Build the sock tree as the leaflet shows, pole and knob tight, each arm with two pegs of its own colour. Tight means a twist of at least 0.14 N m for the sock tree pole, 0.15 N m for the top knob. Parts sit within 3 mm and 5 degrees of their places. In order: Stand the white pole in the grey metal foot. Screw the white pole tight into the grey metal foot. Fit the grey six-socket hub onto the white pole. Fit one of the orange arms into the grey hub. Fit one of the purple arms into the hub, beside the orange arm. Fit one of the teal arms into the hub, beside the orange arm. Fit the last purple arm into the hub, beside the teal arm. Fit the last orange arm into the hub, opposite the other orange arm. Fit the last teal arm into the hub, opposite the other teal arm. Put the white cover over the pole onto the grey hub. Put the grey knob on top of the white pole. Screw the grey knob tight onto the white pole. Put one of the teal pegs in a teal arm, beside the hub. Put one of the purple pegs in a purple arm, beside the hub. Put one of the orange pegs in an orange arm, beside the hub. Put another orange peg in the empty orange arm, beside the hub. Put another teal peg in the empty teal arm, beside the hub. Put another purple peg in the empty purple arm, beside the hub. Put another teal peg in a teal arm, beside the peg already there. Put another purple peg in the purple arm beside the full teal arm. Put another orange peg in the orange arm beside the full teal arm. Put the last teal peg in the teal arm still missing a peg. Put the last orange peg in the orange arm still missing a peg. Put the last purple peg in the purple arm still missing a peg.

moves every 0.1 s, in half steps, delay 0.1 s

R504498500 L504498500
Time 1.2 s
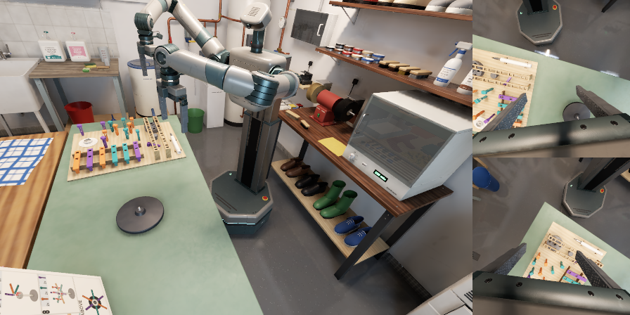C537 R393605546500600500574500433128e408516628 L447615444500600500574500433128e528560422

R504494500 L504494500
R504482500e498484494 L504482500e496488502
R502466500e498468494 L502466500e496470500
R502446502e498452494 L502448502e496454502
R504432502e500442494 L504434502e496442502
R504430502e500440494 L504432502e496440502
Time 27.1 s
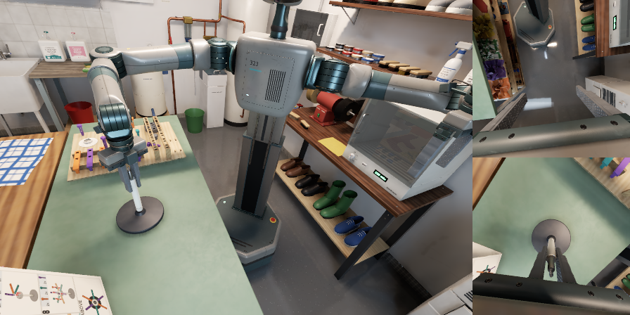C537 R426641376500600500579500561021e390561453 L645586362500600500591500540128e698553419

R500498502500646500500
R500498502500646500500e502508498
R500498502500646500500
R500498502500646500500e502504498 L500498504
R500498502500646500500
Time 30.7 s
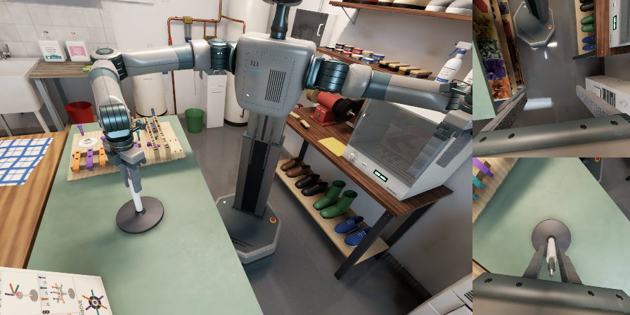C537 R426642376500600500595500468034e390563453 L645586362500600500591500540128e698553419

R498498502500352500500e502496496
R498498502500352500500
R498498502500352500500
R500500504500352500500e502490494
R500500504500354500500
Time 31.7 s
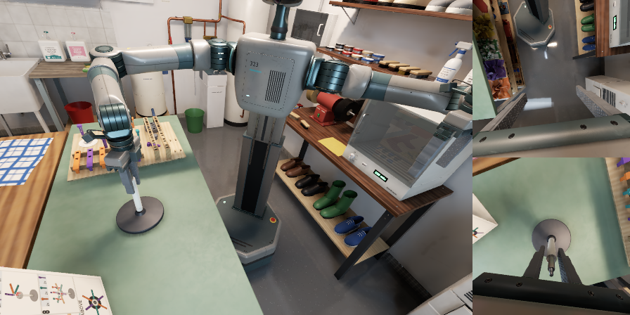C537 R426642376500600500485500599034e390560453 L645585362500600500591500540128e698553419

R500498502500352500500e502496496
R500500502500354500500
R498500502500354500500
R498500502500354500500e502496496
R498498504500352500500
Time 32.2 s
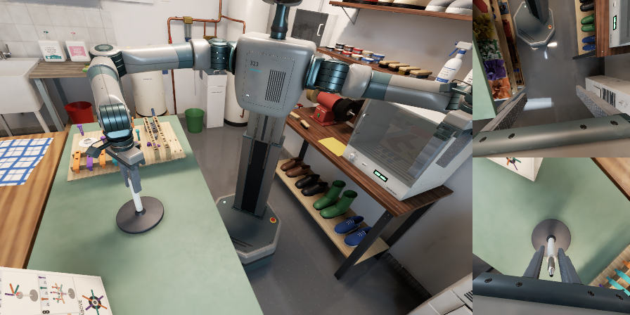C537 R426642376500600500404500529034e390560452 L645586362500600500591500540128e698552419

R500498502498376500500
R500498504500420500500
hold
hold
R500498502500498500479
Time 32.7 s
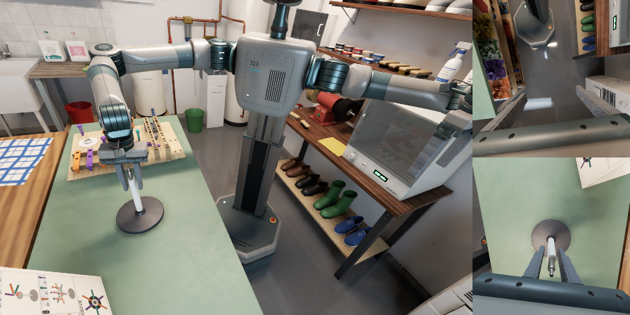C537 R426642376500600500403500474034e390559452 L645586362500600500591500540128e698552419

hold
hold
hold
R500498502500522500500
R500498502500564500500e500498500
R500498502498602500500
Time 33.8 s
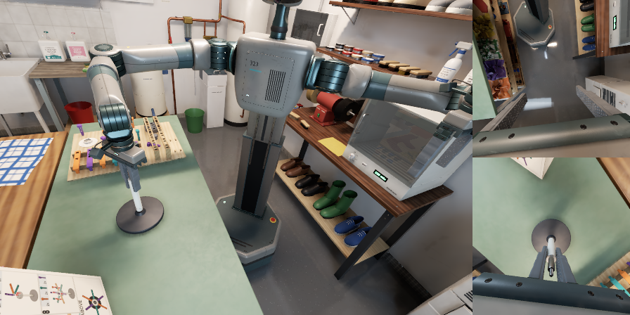C537 R426642376500600500427500568021e390560452 L645585362500600500591500540128e698553419

R500498502498638500500e502502496
R500498502500638500500
R498500502500638500500
R498500502500638500500
R498498502500638500500
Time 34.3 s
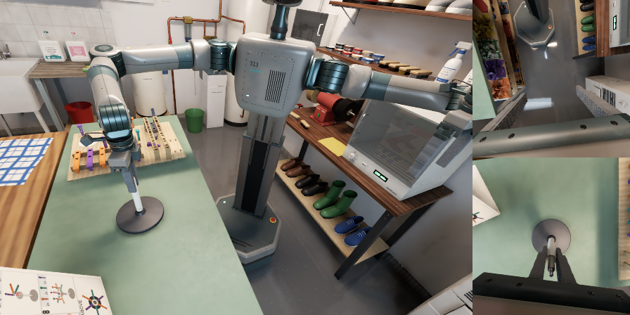C537 R426642376500600500504500600021e390561453 L645585362500600500591500540128e698553418

R498498502500636500500e502506498
R498498502500636500500
R498498504500638500500
R500498504500638500500e502502496
R500498504500638500500
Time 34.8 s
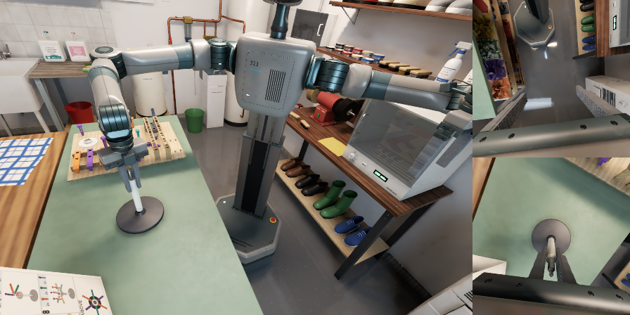C537 R426642376500600500584500554021e390562453 L645586362500600500591500540128e698552419

R500500502500638500500
R500500504500638500500
R498500504500638500500e502508498
R498498504500636500500
R500498502500636500500
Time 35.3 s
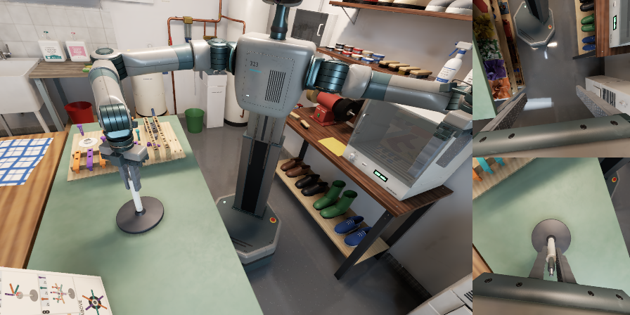C537 R426642376500600499593500462021e390563453 L645585362500600500591500540128e698552419

R500498502500638500500e502502496
R500498504500638500500
R500500504500638500500
R500500504500638500500
R500500504500638500500e502506498
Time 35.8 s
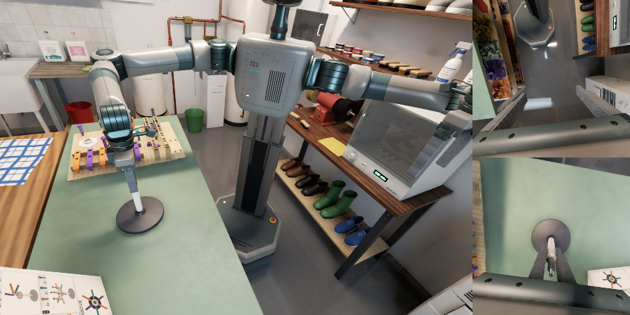C537 R426642376500600500513500401021e390564453 L645585362500600500591500540128e698553418

R500500504500638500500
R500498502500636498500
R500498502500614500500
R500498502500574500500
hold
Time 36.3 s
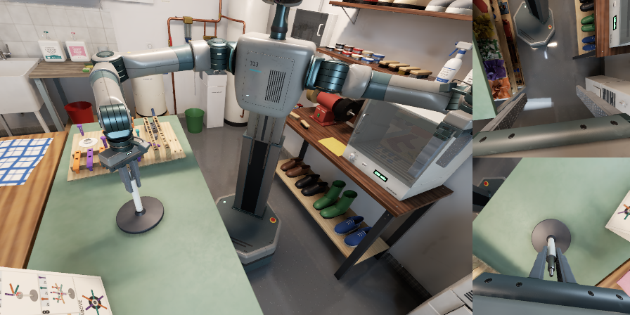C537 R426642376500600500435500424021e390566453 L645586362500600500591500540128e698553419

hold
hold
hold
R500498502500500500513
hold
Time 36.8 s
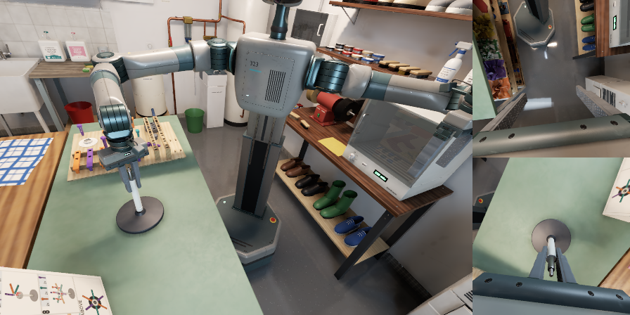C537 R426642376500600500431500428023e390566453 L645585362500600500591500540128e698553419

hold
hold
R498500504500492500500
R498500504500454500500e500492498
R498500504500410500500
R498498502500376498500
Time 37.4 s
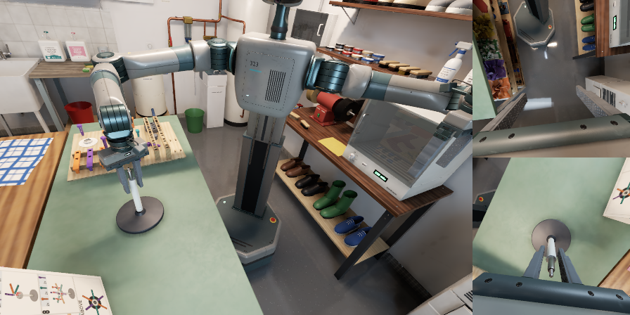C537 R426642376500600500440500420034e390565453 L645586362500600500591500540128e698553419

R498498502500360498500
R498498502500356500500e500494500
R500498504500354500500
R500498504500352500500
R500498502500352500500e502490494
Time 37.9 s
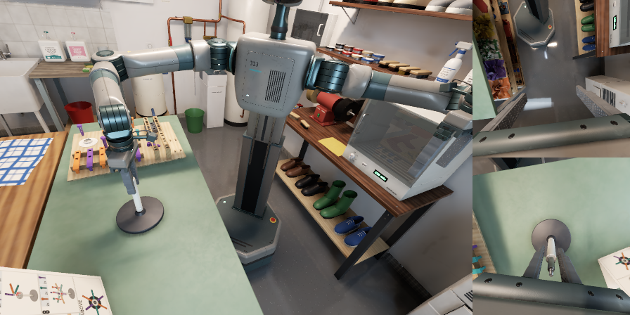C537 R426642376500600500531500405034e390564453 L645585362500600500591500540128e698552419

R500498502500352500500
R498498502500352500500
R500498504500352500500
R498498502500354500500e502494496
R498498502500354500500
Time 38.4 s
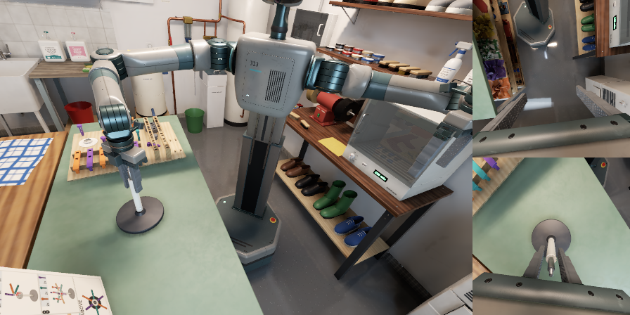C537 R426642376500600500599500488034e390563453 L645585362500600500591500540128e698552419

R498498502500354500500
R500500504500352500500e502490494
R500500504500352500500
R500498502500352500500
R500498502500352500500
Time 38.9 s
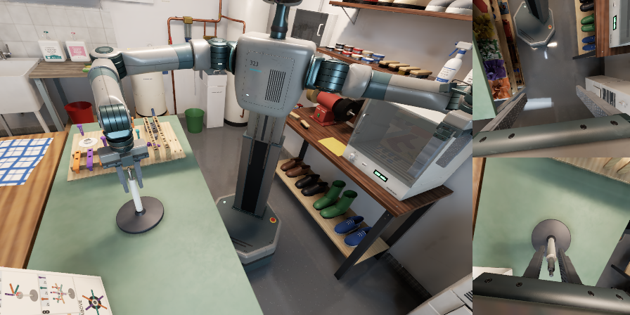C537 R426642376500600500570500572034e390561453 L645586362500600500591500540128e698553419

R498498502500354500500e502496496
R498498504500354500500
R498498502498354500500
R500498502498352500500e502496496
R500500502500352500500
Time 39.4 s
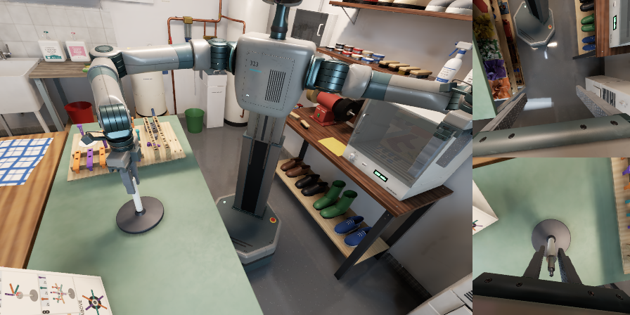C537 R426642376500600500475500597034e390561453 L645585362500600500591500540128e698552419

R498498502500352500500
R498498502500352500500e502496496
R498498504500354500500
R500498504500354500500
R500500504500360500500e502496496
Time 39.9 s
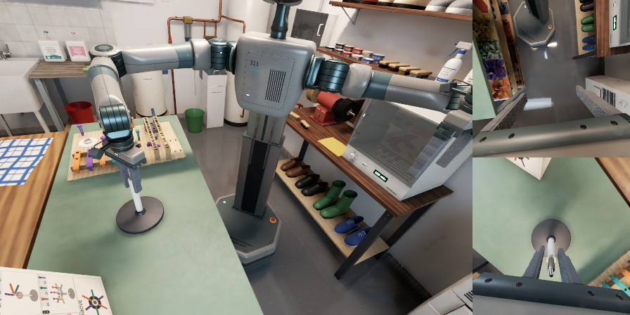C537 R426642376500600500404500529034e390560452 L645586362500600500591500540128e698552419

R500500502500398500500 Le498504492
R500498502500442500500
hold
R498498504500494498479
hold
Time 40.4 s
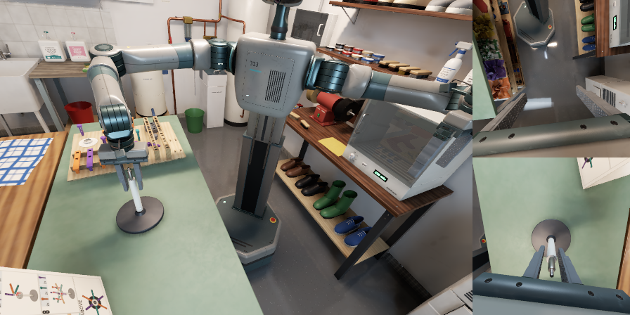C537 R426642376499600500403499474034e390560452 L645586362500600500591500540128e698553419

hold
hold
R500500504500508500500
R500500504500542500500e502496496
R500500504500584500500
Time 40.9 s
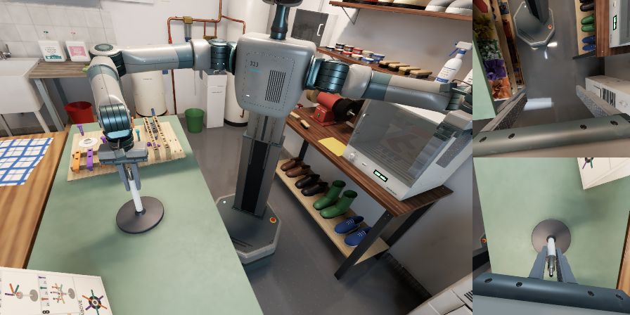C537 R426642376500600500402500479021e390560453 L645586362500600500591500540128e698553419

R500500504500616500500
R500500504500632500500
R500500504500636500500e502502496
R500500504500638500500
R500500504500638500500
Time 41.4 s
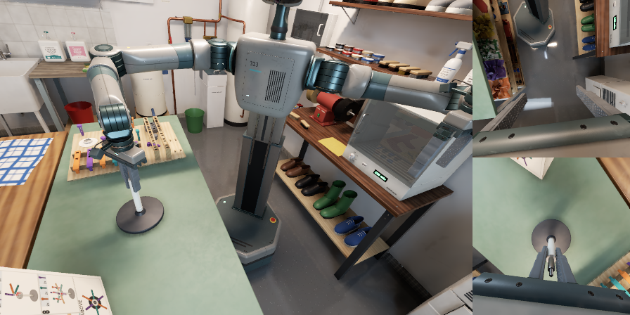C537 R426642376500600500427500568021e390560453 L645586362500600500591500540128e698553419

R500500504500638500500
R500500504500636500500
R500500504500636500500e502502496
R500500502500636500500
R500500502500638500500
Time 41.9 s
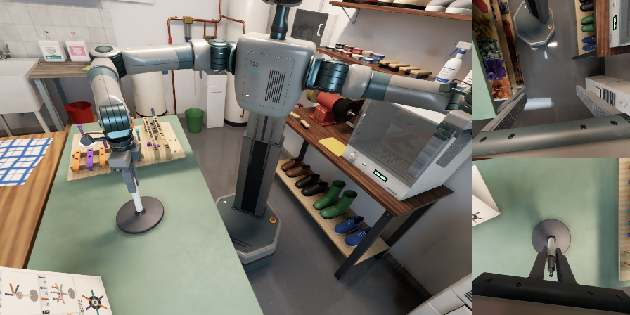C537 R426642376500600500513500599021e390561453 L645586362500600500591500540128e698553419

R500500502500638500500
R500500502500638500500
R500500502500638500500e502506498
R500500502500638500500
R500500502500638500500
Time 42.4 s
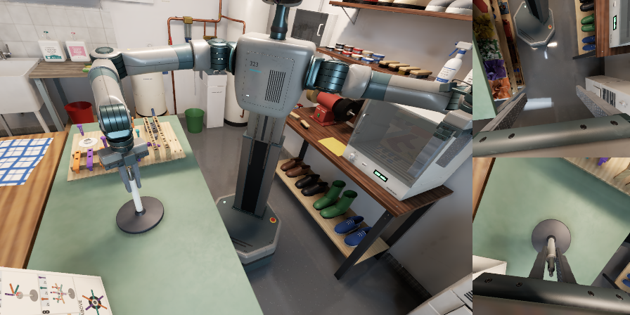C537 R426642376500600500584500554021e390562453 L645585362500600500591500540128e698552419

R500500502500638500500e502502496
R500500502500638500500
R500500502500636500500
R498500502500636500500
R498500502500636500500e502506498
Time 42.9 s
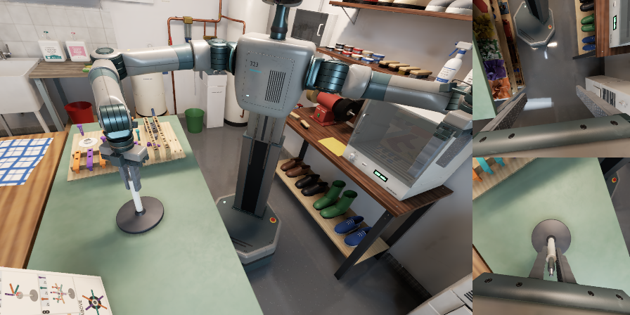C537 R426642376500600500593500463021e390563453 L645585362500600500591500540128e698553418

R498500502500638500500
R498500502500638500500
R498500502500638500500
R498500502500638500500e502508498
R498500502500638500500
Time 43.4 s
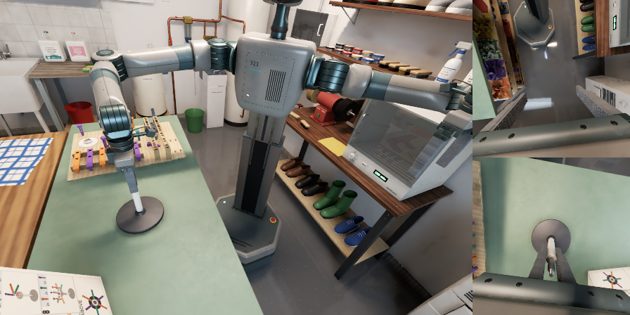C537 R426642376500600500513500401021e390565453 L645586362500600500591500540128e698552419

R498500502500638500500
R498500502500638500500e502502496
R498500504500630500500
R498500504500594500500
R498500504500554500500
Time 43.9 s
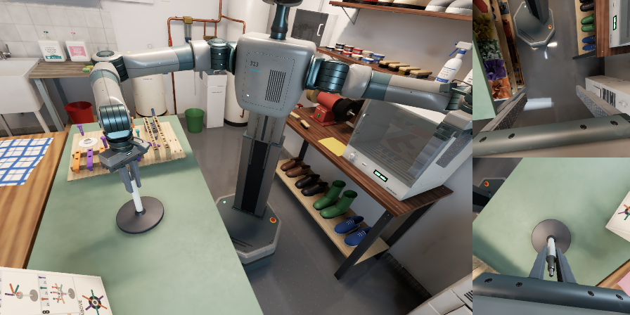C537 R426642376500600500438500422021e390565453 L645586362500600500591500540128e698553418

hold
hold
hold
hold
R498500502500500500513
hold
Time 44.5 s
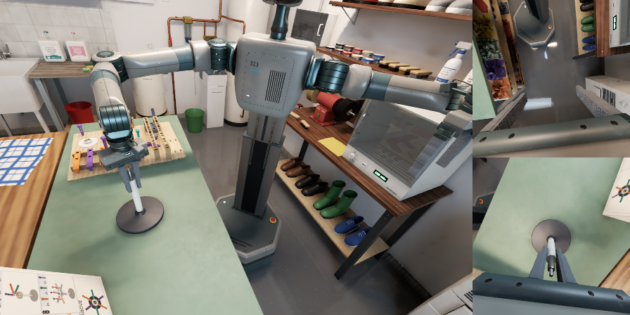C537 R426642376500600500431500428026e390565453 L645586362500600500591500540128e698553418

hold
R500498502
R500498502500474500500
R500498504500432500500
R500498504500390500500
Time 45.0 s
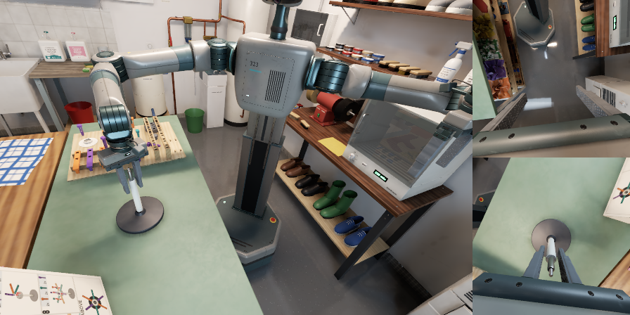C537 R426642376500600500440500420034e390565453 L645585362500600500591500540128e698553418

R500498504500366500500e502494496
R500498502500356500500
R500498502500354500500
R500498502500352500500e500490498
R498498502500352500500
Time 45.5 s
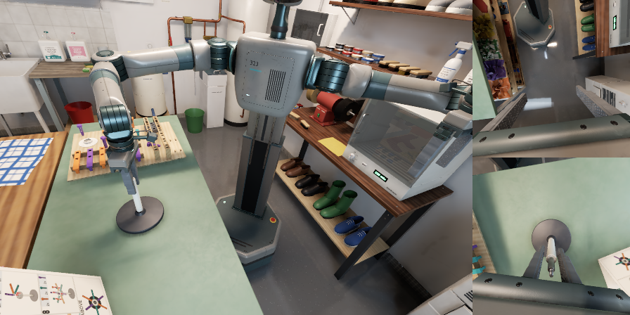C537 R426642376500600500541500409034e390564453 L645586362500600500591500540128e698552419

R498498502500352500500
R498500504500354500500
R500498502500354500500e502490494
R500498502500354500500
R500498502500352500500
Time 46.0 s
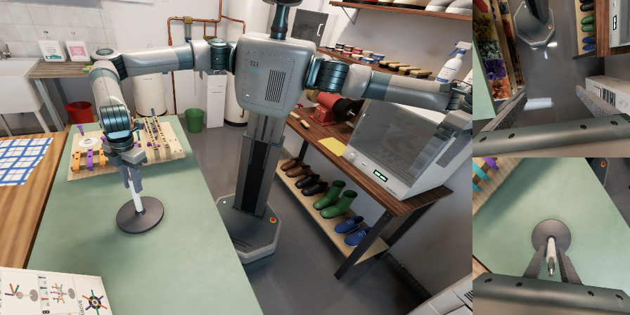C537 R426642376500600500597500478034e390563453 L645586362500600500591500540128e698553419

R498498504500352500500
R498500504500352500500e502494496
R498498504500354500500
R498498502500354500500
R500498502500354500500
